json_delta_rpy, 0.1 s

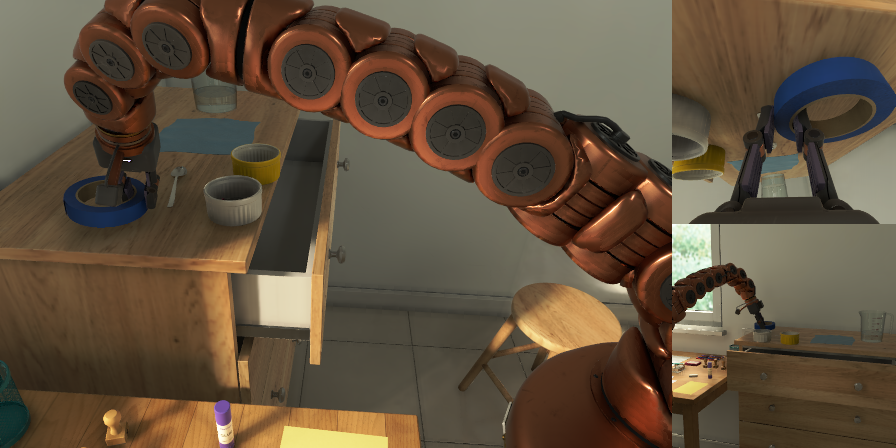R 715 354 997, 39 -14 -91, 57 81 12, 20. Camera 65 571 1348, 61 -59 -53, -68 -74 4

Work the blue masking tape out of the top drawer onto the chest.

{"arm": {"position": {"x": 0.0, "y": 0.2, "z": -3.2}, "rotation": {"roll": -0.8, "pitch": 0.9, "yaw": 0.0}, "grip": 0.00}}
